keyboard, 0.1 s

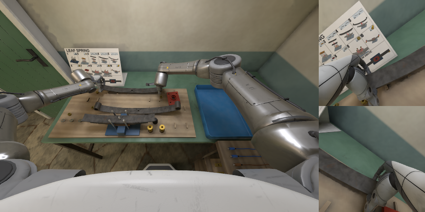R 0 641 606, 0 100 2, 4 -2 100, 27, tips 15 21 123, 17 80 123, 7 48 68, -11 46 60. L -450 624 610, 0 100 2, 3 2 -100, 27, tips 15 -21 123, 16 -80 123, 7 -48 68, -11 -47 60. Base. Head 0 55. Camera 689, 0 82 57, 100 0 0

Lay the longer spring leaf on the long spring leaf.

R> a1 r9 s8 x15 L> r8 s8 x15
